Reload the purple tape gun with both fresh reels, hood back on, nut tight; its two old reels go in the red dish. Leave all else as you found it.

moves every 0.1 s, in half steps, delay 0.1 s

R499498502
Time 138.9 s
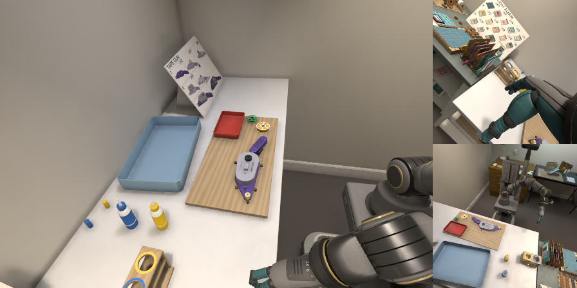C540 R515615287500600500403500522080t513490603i518589604m503590605e611585314

R499496502
R499488502e500490500
R499476502e500476500
R499462502e500460500
R499450502e500452500
R499438502e497448501
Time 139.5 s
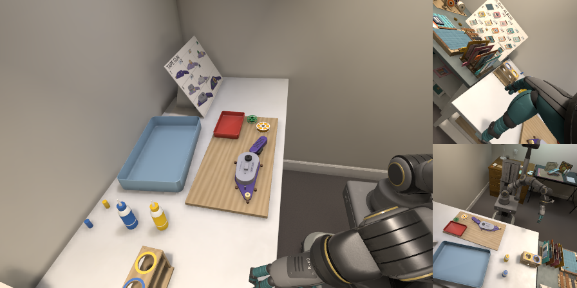C540 R515610287500600500403500522080t513490603i518589604m503590605e611580315

R501436503e497448501
R501442503e497448501
R501446503e500450500
R499448502e498450499
R499450502e500450500
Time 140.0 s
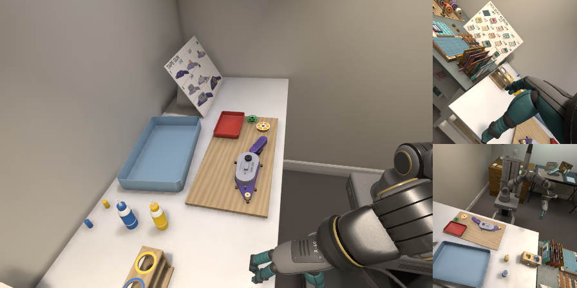C540 R515598287500600500403500522080t513490603i518589604m503590605e611569315

R498452504e500450500
R498450504e500450500
R499450502e501450498
R499448502e501448498
R499444502e500446500
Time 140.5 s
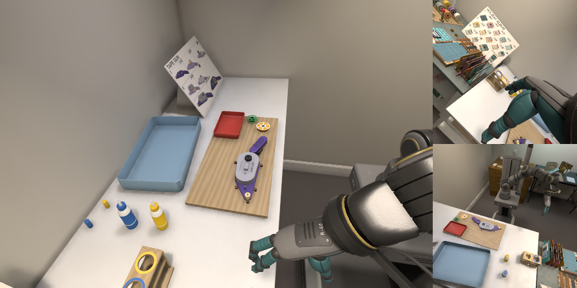C540 R515587287500600500403500522080t513490603i518589604m503590605e611558315

R499444502e500446500
R499444502e500446500
R501444503e500446500
R501446503e500448500
R500448504e500450500
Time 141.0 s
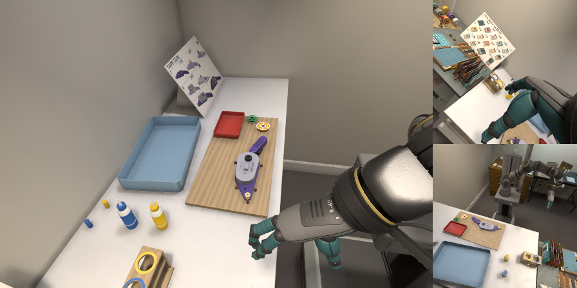C540 R515575287500600500403500522080t513490603i518589604m503590605e611546315

R498452504e500450500
R498458504e503450499
R499468502e504458497
Re504474497
hold
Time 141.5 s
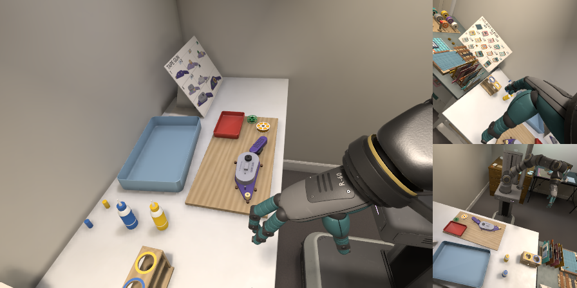C540 R515566287500600500403500522080t513490603i518589604m503590605e611537314

hold
hold
hold
B504493498
B511480495
B518466492
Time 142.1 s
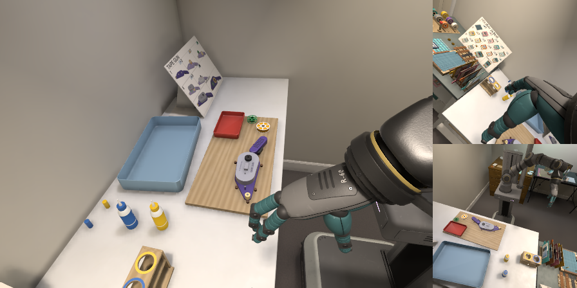C540 R514566289500600501403499523080t513490603i518589604m503590605e610536319

B523458489
B524456488
B521461490
B515472493
B507487497
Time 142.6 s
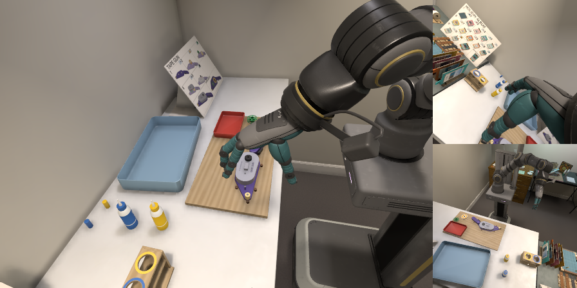C540 R505566318500600500404500526080t513490603i518589604m503590605e603536342

hold
hold
hold
hold
hold
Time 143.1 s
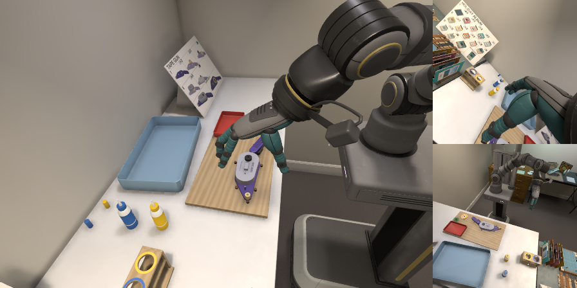C540 R505566319500600500404500527080t513490603i518589604m503590605e603536343

hold
hold
R501494503
R503482504495502502500
R508464506488506505500
R513442511480512508500
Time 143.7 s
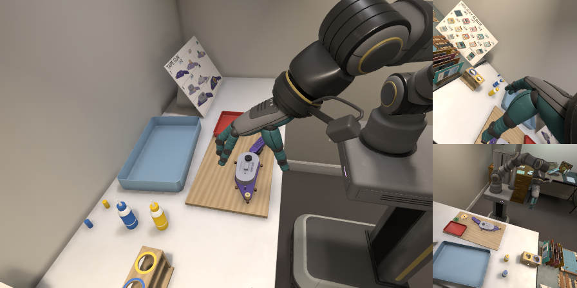C540 R505564320499600498404499528080t513490603i518589604m503590605e603536343

R516422517474516512500e525468530
R522404524465520512500e528460543
R524392537458524513500e531454555
R525386553448530510500e531452569
R522386569441534507500e527452580
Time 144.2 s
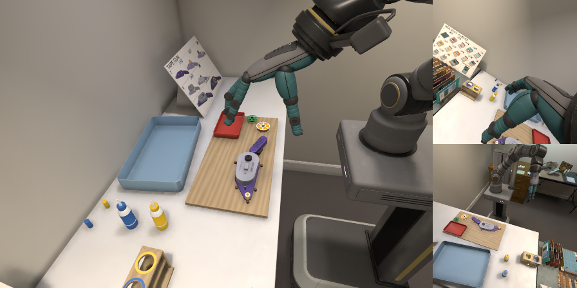C540 R510543324487595473410500543080t513490603i518589604m503590605e610527353

R517396588436538500500e519452592
R505416607428542492500e509456605
R491446623424546483500e495462615
R473484632423550471500e478474623
R456530634423554458500e456486626
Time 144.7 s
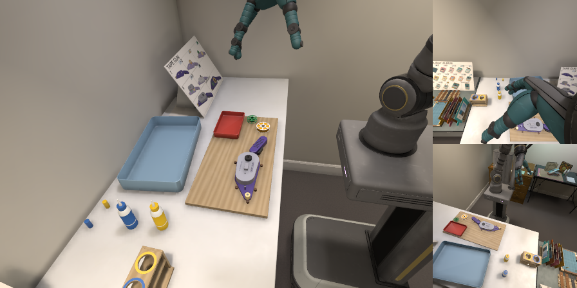C540 R510526345478571433428534560080t513490603i518589604m503590605e611518375

R444570633424558445500e439498619
R441594634427564435500e430510606
R445614631432568426500e422520586
R449636626440572419500e415530568
R457658615448574414500e410540552
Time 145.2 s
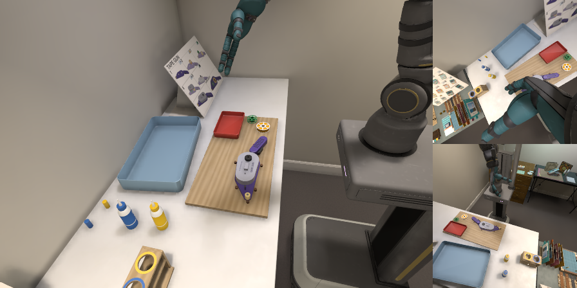C540 R498545373466542416487587548080t513490603i518589604m503590605e596520397

R468678598460574409500e405548538
R482692582473574406500e404554522
R498698568485570404500e405558507
R514694558498568405500e408562493
R527682549509564409500e413564477
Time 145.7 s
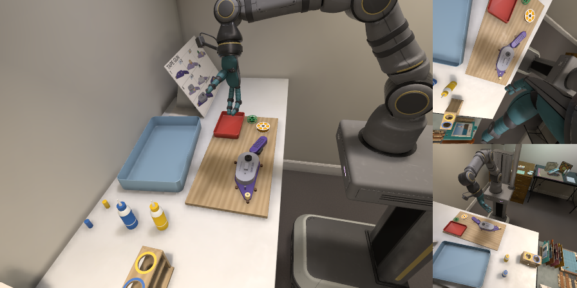C540 R494585391455553428565575515080t513490603i518589604m503590605e576532402

R539666544520560414500e423566467
R545644540530554421500e429564458
R549622537535548428500e441562453
R549598533541544435500e449558450
R545576531543538445500e458556448
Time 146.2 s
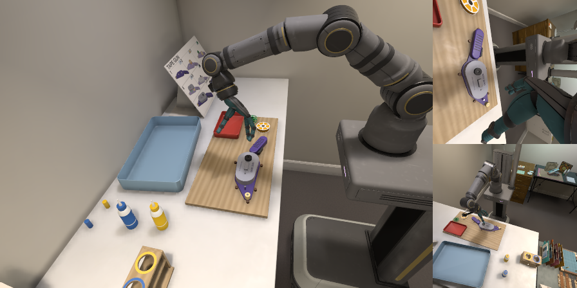C540 R503617400473587458596525490080t513490603i518589604m503590605e561545394

R540558527543532452500e468550451
R535542524542528460500e475546452
R529528519540524468500e479538456
R522518515534518477500e485532462
R515510510529514483500e490524471
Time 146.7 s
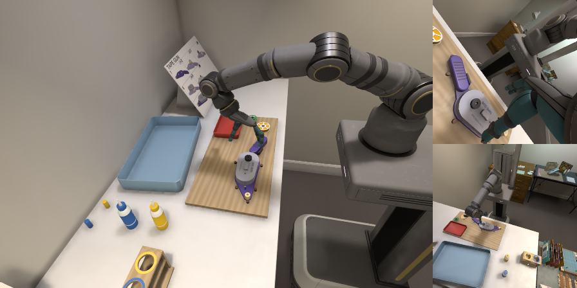C540 R511627406494599490596503474080t513490603i518589604m503590605e555555384

R512506508520510487500e493520479
R506502505512506493500
hold
hold
hold
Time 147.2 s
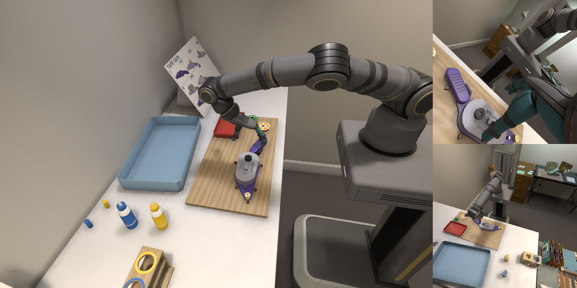C540 R513628407500600500595500469080t513490603i518589604m503590605e554557381

hold
hold
R501498503
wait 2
R503520504t500505501i500495501m500494500
R503540504501500498500t500511501i500489501m500489500
R503554504t500511501i500487501m500488500
R501552503t500512500i500489500m500488500
R502536501t500511500i500489500m500488500
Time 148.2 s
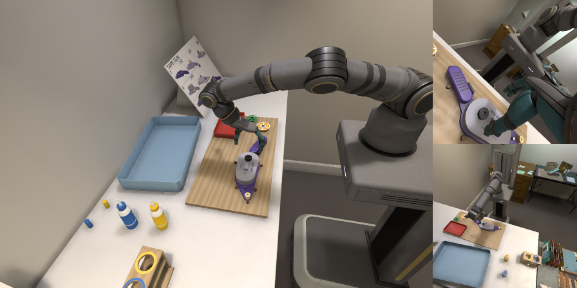C540 R513634407501600500595499469064t513500605i518576606m503578605e553561382

Rt500511500i500490500m500489500
Ri500496500m500498500
Rt500501500i500499500m500499500
R499500502t500501500i500498500m500499500
Rt501511498i500491498m500494499
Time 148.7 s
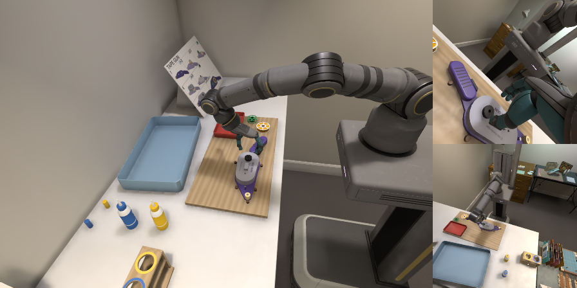C540 R513638407501600500595500469044t513511605i518567606m503568605e553562382

Rt500501500i500498500m500498500
Rt500506500i500497500m500497500
R501502503t499499500i500501500m500500501
R502510505t500505500i500497500m500498500
R502522505t500499500i500501500
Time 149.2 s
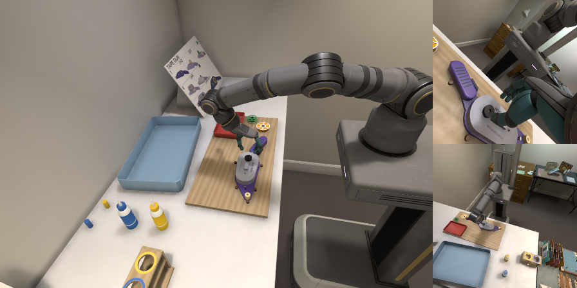C540 R513638407501600500595500469033t513517604i518562605m504564606e552562382

R500536504
R501544503
R502546501
R500536500t500499500
R500522500
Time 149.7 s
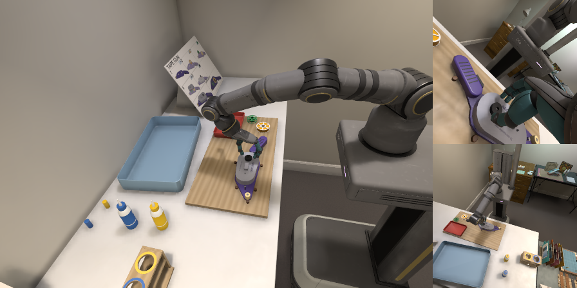C540 R513646408501600500595499469033t513517604i518563605m504563605e551567383

hold
hold
hold
Rt500505500i500495500m500495500
hold
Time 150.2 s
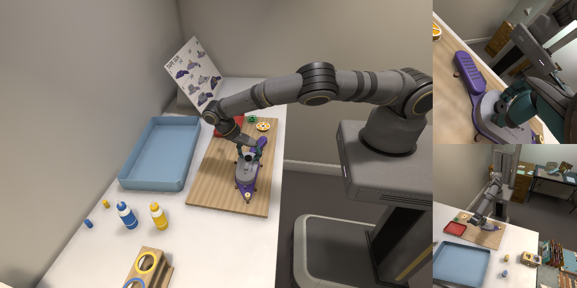C540 R513648408500600500595500469032t513517604i518562605m504562605e551568383

Ri500495500m500495500
Rt500504500i500495500m500495500
Rt500504500
Rt500502500i500499500m500499500
Rt501510498i500495499m500497499
Rt501517495i500490497m500495498
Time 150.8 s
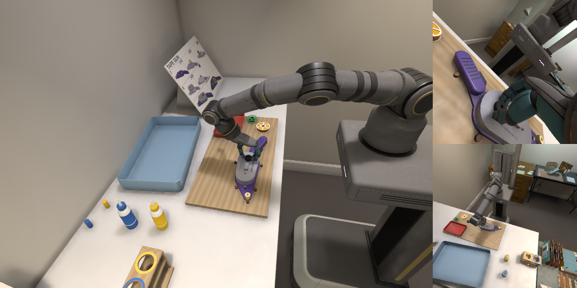C540 R513648408500600500595500469019t513523604i518554605m503555605e551568383

hold
Rt500510497i499493498
Rt500509498
Rt500508498i499494499m500496499
Ri500495499
Rt500508498
R500500500499498502500t500504499i500498499m500498499
R500500500499484502500
R499500502499468502500
R499500502500446500500t500507499i500496499
R499500502500428500500t499510497i500493498m500497499
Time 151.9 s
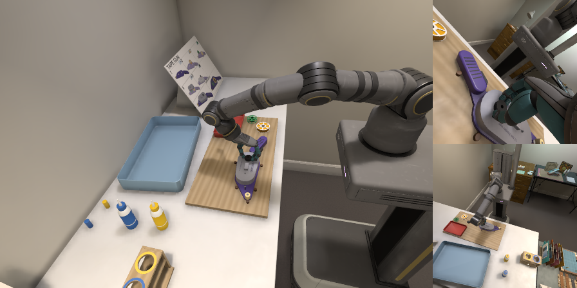C540 R513648408500600500599500485020t514522604i518555605m503555605e551567380

R500500500500400500500t499512497i500492498m501496499
R498500499500378500500t499509498i500494499
R498500499500362500500t499510498i499493499
R498500499501356498500t499512497i499493498
R498500499503354499500t500511497m500496499
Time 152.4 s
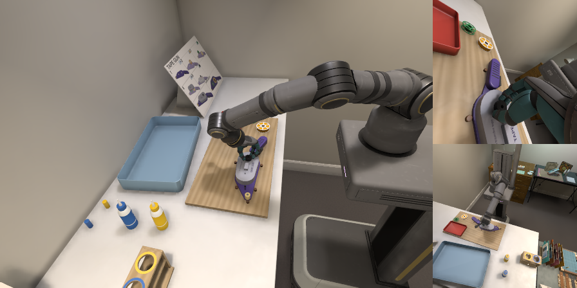C540 R513648408499600500582501557019t513522604i518554605m504555605e557559366

R501500498503352499500t500504499i500499499m500499499
R501500498500352500500
R503500499500352500500t500506499i500498500m500498500
R503500499500354500500t500510498i500495499m500497500
R504500497500354500500t500514497i500493498m500496499
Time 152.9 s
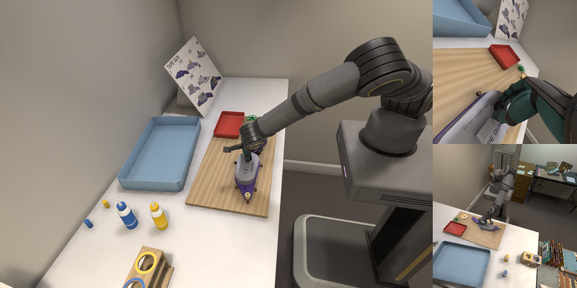C540 R512648408500600500487500599020t513522604i518554605m504555605e570545357

R504500497500354500500t500512497
R505500498498354499500t500510498i500495499m500497499
R504500500498354499500t499508498i500497499
R504500500498354499500t499507498m500498499e464502560
R504500500498354499500t499506498i499497499
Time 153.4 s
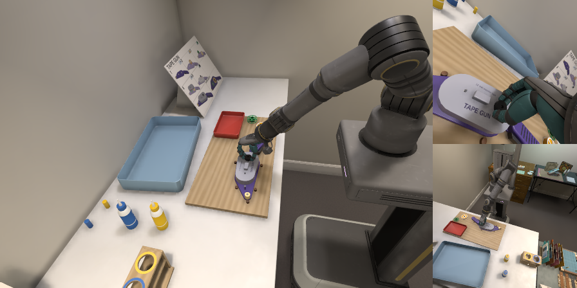C540 R512648407500600501406500535019t513522605i518554605m503555605e570541364

R504500502498354499500t499506499i499498500e447532567
R505500503496354498500t500508498i499497499
R505500504496354498500t501510498i500496499m500497499e444556564
R505500504496354498500
R504500506496354498500
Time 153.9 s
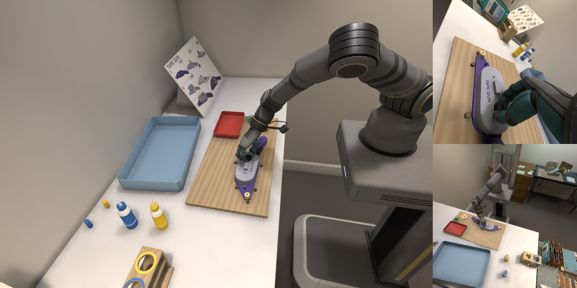C540 R513648407500600501426501433020t513522604i518553605m503554605e559550377

R502500505498354499500t500509498e459572542
R502500505498354499500t499509498m500498500
R502500505499354497500
R500502504501354498500t497508498m501499500
R499502506501354498500t497507499i500496499
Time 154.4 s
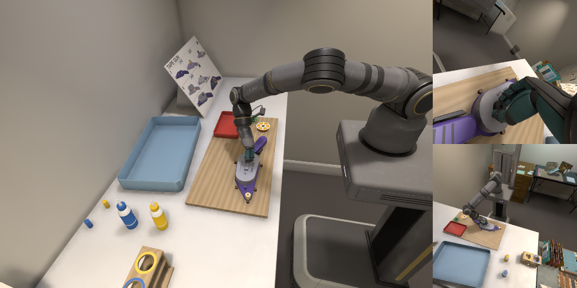C540 R514647407499600500524500403019t514522605i518554605m503554605e552564384

R498502504501354498500t498506498i500497499
R496500503501354498500t499505499
R496500503501354498500t499504499i499498499m500498499
R497500501502354501500t500505499
R497500501500354500500t500507498i499497499e524504396
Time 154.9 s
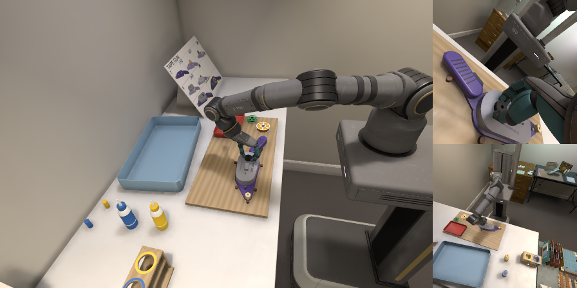C540 R513648408500600500599500486020t512522605i518555605m503555605e551571376

R498500499500354500500t500509498i500495499m501497499e539512370
R498500499501352498500t500510497i500494499e556518358
R498498499503352499500t500512497i500493499m500496499e572510362
R498498499502352501500e584502374
R498498499502352501500
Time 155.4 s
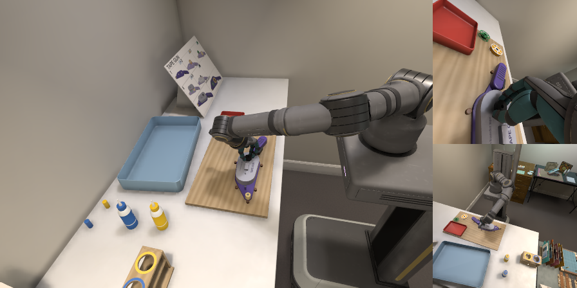C540 R513648408500600499567501574019t513523604i518554605m504555605e563572349

R498498499502352501500t499510497i499494498m500497499
R501498498502352501500t499509498i499495498e565426463
R503500499502356501500t499507498i500496498
R504500500504372502500i500496499
R504500500504396502500t499508498i500495499
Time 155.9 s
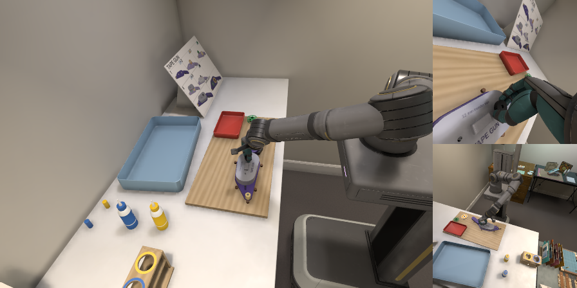C540 R513648407501600499466502594019t513523604i518554605m503555605e574554344

R502496501501432503500t499511497i499493498
Rt499512497i499492498m501496499
hold
hold
Rt499511497i500493498
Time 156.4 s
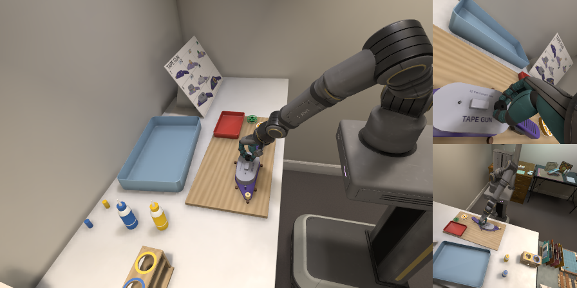C540 R513648407500600500433500574019t513523604i517554605m504555605e573542357

Rt499510498
Rt500505499i500497499m500498499
Rt500501500i499500500m499500500
R501500503500498500500t500499500i500501500m500501500
Rt500499500i500502500m500502500
Rt500498500i500502500m501502500
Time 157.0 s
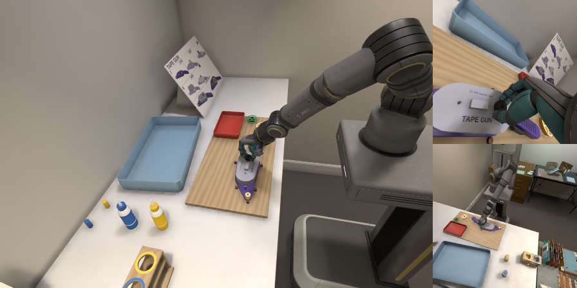C540 R513648407500600500433500574022t513521605i518556605m504556605e573542358

Rt500498500i500503500m500503500
R501496503500516500500t500495500i500505500m500505500
R501490503500544500500t500496500
R499484502500578500500i500503500
R496482500501608503500t500499500e516648385
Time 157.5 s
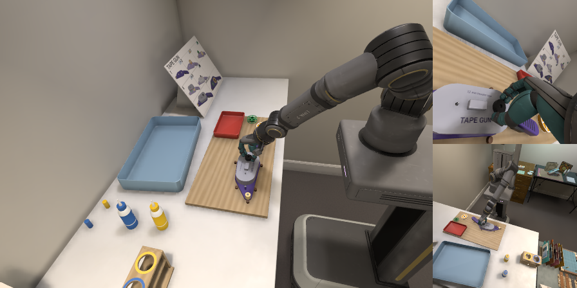C540 R513647408501600500444501583032t513517605i518561605m504562605e575550347

R494484499501626503500
R497490501502638501500
R501496503503640499500
R502500505501642498500
R502500505501642498500
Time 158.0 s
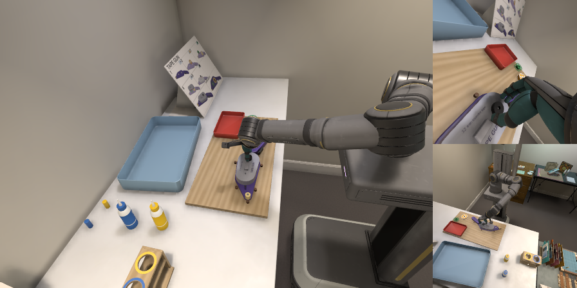C540 R513645407499600500534501594033t513516605i518562605m504562605e568575343

R502500505499642497500
R502498505499642497500
R504498506498642499500
R505500504498642499500
R505500504497642501500e469474605
